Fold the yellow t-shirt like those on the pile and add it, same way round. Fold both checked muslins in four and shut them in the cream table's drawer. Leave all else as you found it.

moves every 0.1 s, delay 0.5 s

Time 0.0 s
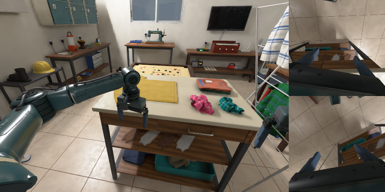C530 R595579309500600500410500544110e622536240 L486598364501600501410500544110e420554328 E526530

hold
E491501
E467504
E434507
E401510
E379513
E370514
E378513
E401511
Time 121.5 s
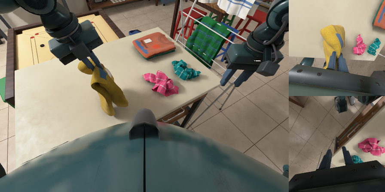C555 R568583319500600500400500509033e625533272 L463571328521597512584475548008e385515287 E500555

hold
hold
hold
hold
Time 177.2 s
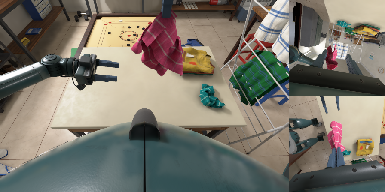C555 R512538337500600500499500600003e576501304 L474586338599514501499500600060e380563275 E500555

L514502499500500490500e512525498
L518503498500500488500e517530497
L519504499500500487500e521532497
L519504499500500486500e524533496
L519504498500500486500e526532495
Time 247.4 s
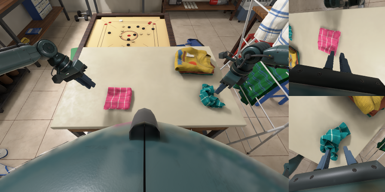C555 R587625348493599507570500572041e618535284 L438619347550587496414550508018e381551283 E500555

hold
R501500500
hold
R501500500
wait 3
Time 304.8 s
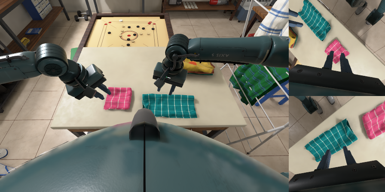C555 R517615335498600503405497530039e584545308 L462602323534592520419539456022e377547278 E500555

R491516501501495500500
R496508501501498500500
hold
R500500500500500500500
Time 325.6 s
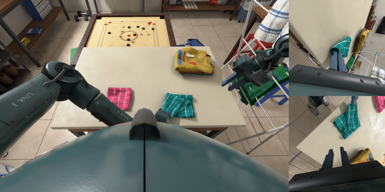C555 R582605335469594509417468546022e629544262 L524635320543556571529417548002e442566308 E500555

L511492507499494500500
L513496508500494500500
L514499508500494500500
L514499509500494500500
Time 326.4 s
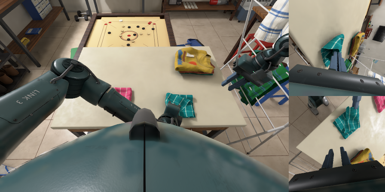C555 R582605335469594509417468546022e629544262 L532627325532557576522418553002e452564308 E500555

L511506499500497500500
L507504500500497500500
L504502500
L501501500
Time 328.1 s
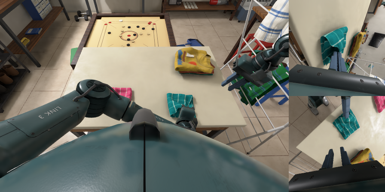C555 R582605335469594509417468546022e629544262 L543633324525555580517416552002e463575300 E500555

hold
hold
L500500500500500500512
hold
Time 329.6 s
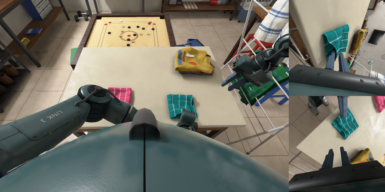C555 R582605335469594509417468546022e629544262 L546634322529553580518415550014e463577298 E500555

L510501504500503500500e501505496
L511501502500504500500
L512501501500505500500
L512500500500505500500
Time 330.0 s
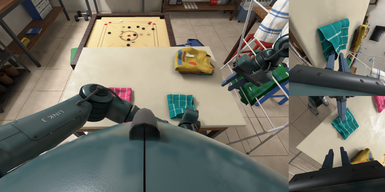C555 R582605335469594509417468546022e629544262 L550634324533553578521415549014e464577298 E500555

L511501500500504500500
L509501500500504500500
L506501500500503500500e500503498
L503500500e499504497
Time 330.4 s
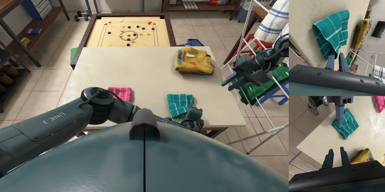C555 R582605335469594509417468546022e629544262 L555634325538553576524415547014e465578297 E500555

hold
hold
hold
L500500500500500500495
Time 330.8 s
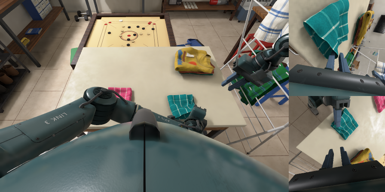C555 R582605335469594509417468546022e629544262 L559634325542553573527415546014e467578296 E500555

hold
hold
L500500500500500500497
hold
L500500500500500500497
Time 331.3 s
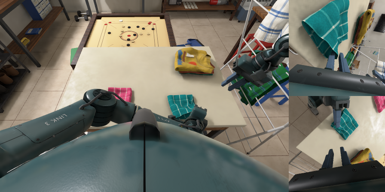C555 R582605335469594509417468546022e629544262 L559634325542553573527415546013e467579295 E500555

hold
hold
L500500500500500500504
hold
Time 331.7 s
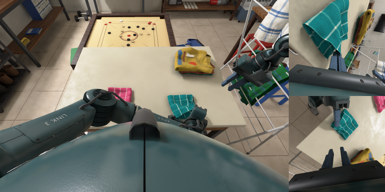C555 R582605335469594509417468546022e629544262 L559634325542553573527415546002e467579295 E500555

hold
hold
hold
L500501498
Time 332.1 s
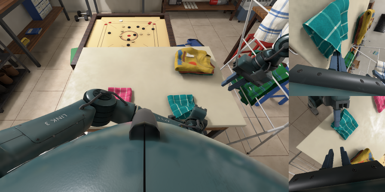C555 R582605335469594509417468546022e629544262 L559634325542553573527415546002e467579295 E500555

L500501495
L500501493
L500501492
L500501491
L500501491e498507495
L500500494e497509494
L500500496e497508495
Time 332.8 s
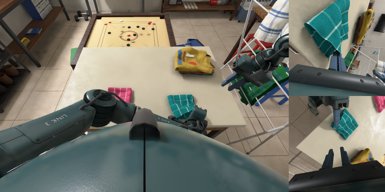C555 R582605335469594509417468546022e629544262 L559635324542553573527415546002e467579295 E500555

hold
hold
L500501500
hold
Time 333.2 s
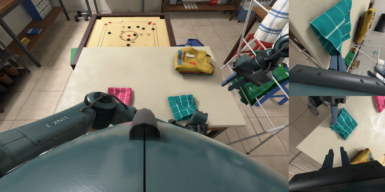C555 R582605335469594509417468546022e629544262 L559635320542553573527415546002e466582293 E500555

hold
L500500500500500500516
hold
hold
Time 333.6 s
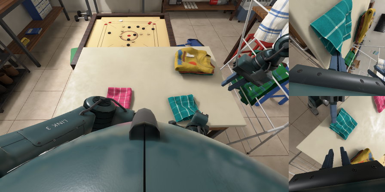C555 R582605335469594509417468546022e629544262 L559635320542553573527415546002e466583292 E500555

hold
hold
hold
L499498492
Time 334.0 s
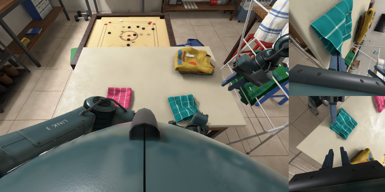C555 R582605335469594509417468546022e629544262 L559635320542553574527415546006e466583292 E500555

L498496484
L493493480498499499500
L488489480495498498500
L483485484492498496500
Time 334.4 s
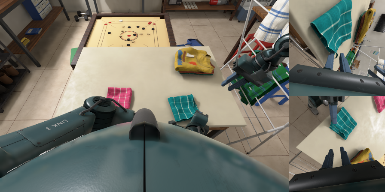C555 R582605335469594509417468546022e629544262 L559635320542553574527415546018e466583292 E500555

L479483488489497495500
L477481491488496495500
L476481491488496495500e474497509
L476482492488495494500e474497507
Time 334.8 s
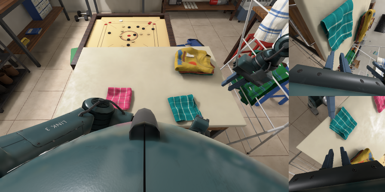C555 R582605335469594509417468546022e629544262 L556632311542555572525417549018e463584292 E500555

L475483493488494494500
L472486496488492496500
L470489499488490496500
L470489500488490496500
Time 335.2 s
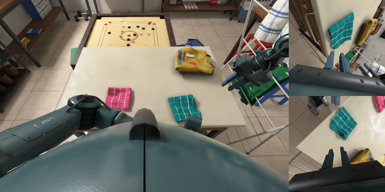C555 R582605335468594509417468546022e629544262 L546624306544564564516425564018e452584296 E500555

L470489500487490496500
L470489500488489496500
L470489500488489496500
L470489500488490496500e474497497
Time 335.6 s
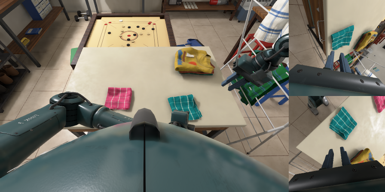C555 R582605335468594509417468546022e629544262 L534617304542571556502438578018e440584296 E500555

L472489500488490496500
L477491500491492497500
L484494500494495499500
L492497500497497499500
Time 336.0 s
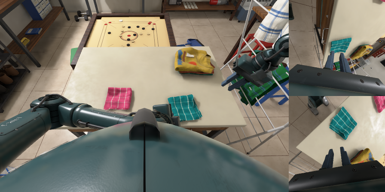C555 R582605335468594509417468546022e629544262 L520612304539579548484454587018e428585294 E500555

hold
hold
hold
L497501505498497501524
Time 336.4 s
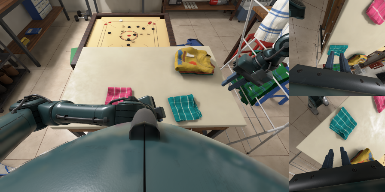C555 R582605335469594509417468546022e629544262 L510608304537583541472468591018e419584293 E500555

L493501509496492501500
L490501513494488501500
L488502516492486501500
L486503518492485501500
L486503518492484501500
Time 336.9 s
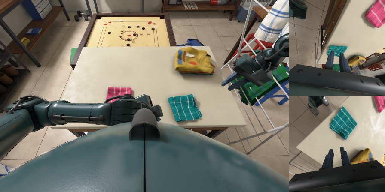C555 R582605335469594509417468546022e629544262 L509607304537584541471469590018e418584292 E500555

L486502517492484501500
L486501516492484502500
L486502516492484502500
L487502517492484501500
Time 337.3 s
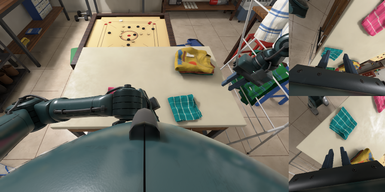C555 R582605335469594509417468546022e629544262 L505608310528588538454478586042e418584292 E500555

L487502517492485501500
L487502517492485501500
L487504517493484502500e501496504
L487506517494484502500e499491506
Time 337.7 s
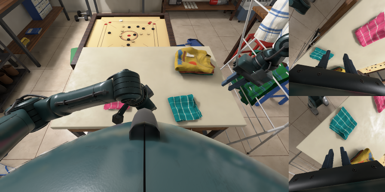C555 R582605335469594509417468546022e629544262 L498609318518593532435487574042e418584292 E500555

L486507517494484502500e497489507
L486508518493484502500e499493506
L487508518494484502500
L487508517494484502500
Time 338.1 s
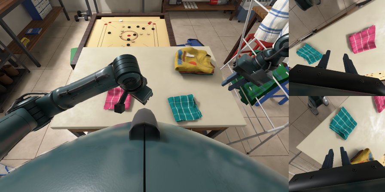C555 R582605335469594509417468546022e629544262 L492610326510597523419494558042e419583294 E500555

L487508517494484502500
L487509517494484502500e503493506
L489515515495487502500e500491506
L491521512496491502500e502496503
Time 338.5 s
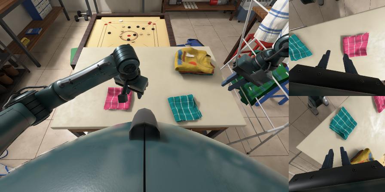C555 R582605335469594509417468546022e629544262 L486613334502599515407497536042e419580296 E500555

L494521508497494501500
L498517505498497501500
L499510502
hold
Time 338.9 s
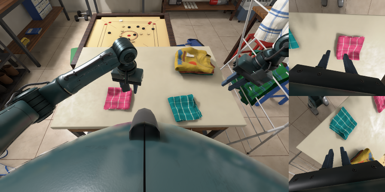C555 R582605335469594509417468546022e629544262 L480618341497600505401496513042e421577298 E500555

hold
hold
L500504500
L500509500
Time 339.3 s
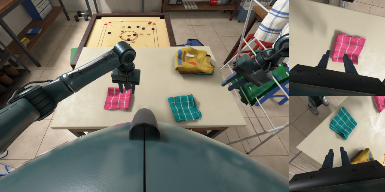C555 R582605335469594509417468546022e629544262 L478626344494600500400494505042e423578298 E500555

L499513500
L499516501
L499517501
L500517500
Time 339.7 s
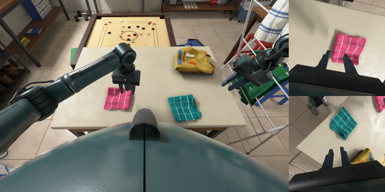C555 R582605335469594509417468546022e629544262 L478626344494600500400494506042e422579298 E500555

L500517499
L500516500
L499513500
L500509500
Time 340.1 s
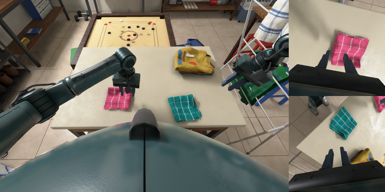C555 R582605335469594509417468546022e629544262 L478633345494600500400494506042e423581297 E500555

L500505500
hold
hold
hold
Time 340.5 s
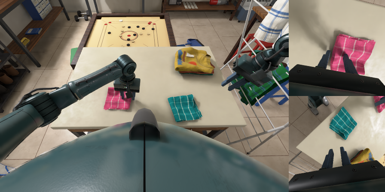C555 R582605335469594509417468546022e629544262 L478640345494600500400494506042e424583295 E500555

L500504500
hold
hold
L500504500500500500494
hold
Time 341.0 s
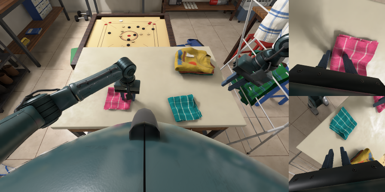C555 R582605335469594509417468546022e629544262 L478641345495600500400495506041e424583295 E500555

R500500501 L499504500499500501494
L498503500499500501494
hold
L498504500500499501494
hold
L499503500500500500494
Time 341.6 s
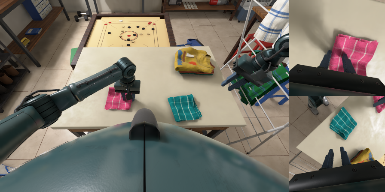C555 R582605335469594509417468546022e629544262 L478641345495600500400495506035e424583295 E500555

hold
L500504499499500500494
hold
L500504499500500500495
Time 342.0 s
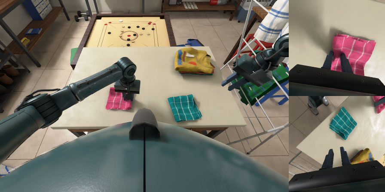C555 R582605335469594509417468546022e629544262 L478641345495600501400494506025e424583295 E500555

hold
L499504499499500499496
hold
hold
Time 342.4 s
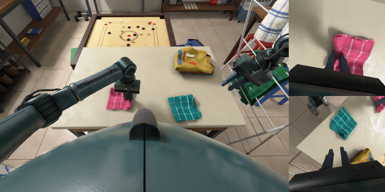C555 R582605335469594509417468546022e629544262 L478641345494600500400494506015e425583295 E500555

hold
L499504500500499500496
hold
hold
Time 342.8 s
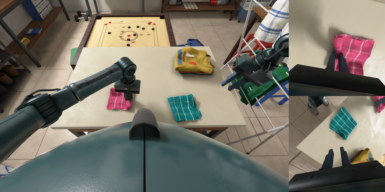C555 R582605335469594509417468546022e629544262 L478641345495600500400495506011e424583295 E500555

L498499499
L496493499
L496485500500500500495
L497479500
L496478500
L494478500
L493478499499500499500
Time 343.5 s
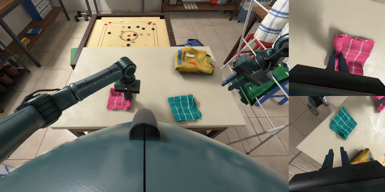C555 R582605335469594509417468546022e629544262 L477641344495600500400495505010e423583295 E500555

L492479499499499498500e488492502
L492480499500499497500e487492501
L492480498500499498500
L493480497500499498500
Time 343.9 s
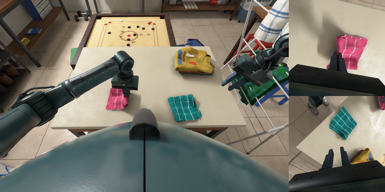C555 R582605335469594509417468546022e629544262 L476632344495600501400495506003e420580296 E500555

L494481495501499498500
L494482492502499498500
L495482490503498497500e483493496
L495482488503498497500e481489497
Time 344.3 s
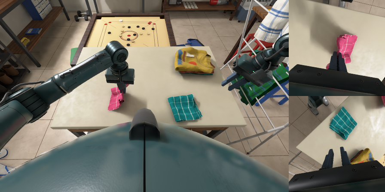C555 R582605335469594509417468546022e629544262 L472622344498600500400498505003e415577296 E500555

L496483488503499498500e483490497
L496483489503499498500
L496483489503498498500e486492496
L497487491503498498500e487490497
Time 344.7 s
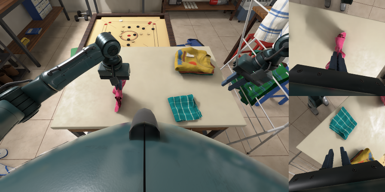C555 R582605335469594509417468546022e629544262 L469614341502600503400502503003e409575295 E500555

L498491494e490491499
L499496497
L500499499
hold
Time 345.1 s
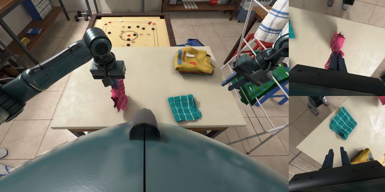C555 R582605335469594509417468546022e629544262 L467606336505600508400505501003e402571293 E500555

hold
hold
hold
hold
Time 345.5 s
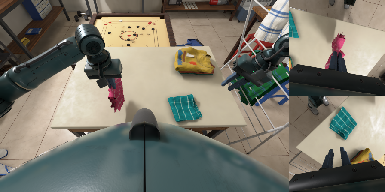C555 R582605335469594509417468546022e629544262 L467603333506599510400506500003e400569293 E500555

hold
hold
hold
hold
